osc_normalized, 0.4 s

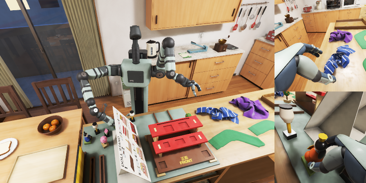R 479 -125 50, -42 38 -82, 67 74 0, 38, tips 13 12 104, 20 61 105, 6 64 105, -9 34 53. L 304 498 261, 35 53 -77, 83 -55 0, 66, tips 13 0 105, 20 -78 105, 5 -79 105, -9 -34 55. Base. Camera 1182 158 942, -78 -11 -62, -11 99 -3

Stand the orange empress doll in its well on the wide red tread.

[0.000, 0.002, 0.047, 0.000, 0.000, 0.000, 0.43, 0.000, 0.000, 0.000, 0.000, 0.000, 0.000, 0.000, 0.000, 0.000, 0.000, 0.003, -0.016, 0.000, 0.000, 0.000, 0.000, 0.000, 0.000, -0.65, 0.000, 0.000, 0.000, 0.000, 0.000, 0.000, 0.000, 0.000, 0.000, 0.000, 0.000, 0.000, 0.000, 0.000, 0.000]
